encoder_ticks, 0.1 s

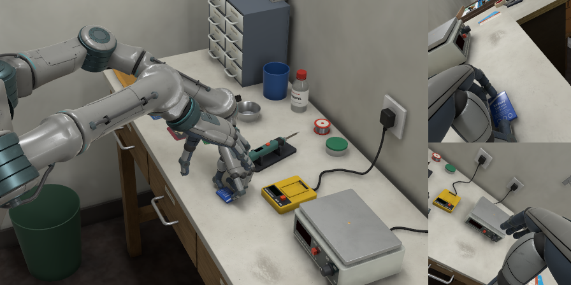R joints 140 28 59 103 86 63 -146, 543 0 319, 0 0 -100, 95 32 0, 93, tips 15 -10 122, 21 103 119, 4 105 123, -13 105 119, -28 101 98. L joints 84 57 69 70 -23 -60 -48, 569 281 5, -17 -14 -98, -57 82 -2, 20, tips 16 -20 106, 17 -76 105, 6 -34 82, -8 -30 74, -18 -31 66. Torso joints 805. Camera 563 -1080 1148, -1 81 -58, 100 2 0
3638,2368,2717,3216,3026,2760,392,93,15,-10,122,21,103,119,4,105,123,-13,105,119,-28,101,98,3007,2699,2832,2843,1788,1367,1499,20,16,-20,106,17,-76,105,6,-34,82,-8,-30,74,-18,-31,66,805

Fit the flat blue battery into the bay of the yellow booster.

3638,2368,2717,3216,3026,2759,392,93,15,-10,122,21,103,119,4,105,123,-13,105,119,-28,101,98,3030,2710,2826,2860,1783,1358,1519,5,16,-27,104,18,-69,103,6,-33,78,-8,-29,70,-17,-31,63,805
